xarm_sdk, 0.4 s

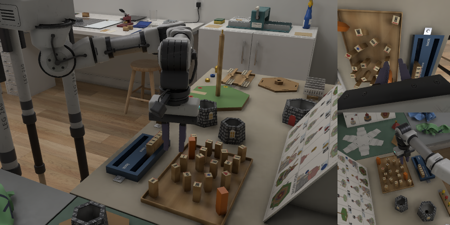R 690 -101 83, 0 0 -100, -96 -28 0, 26. Camera 987 -705 495, -41 80 -43, 89 46 0
arm.set_servo_cartesian([690.1, -100.6, 83.0, 179.9, 0.0, -73.8])
arm.set_gripper_position(200)

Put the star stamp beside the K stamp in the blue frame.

arm.set_servo_cartesian([781.7, -128.5, 77.0, 180.1, 0.0, -57.5])
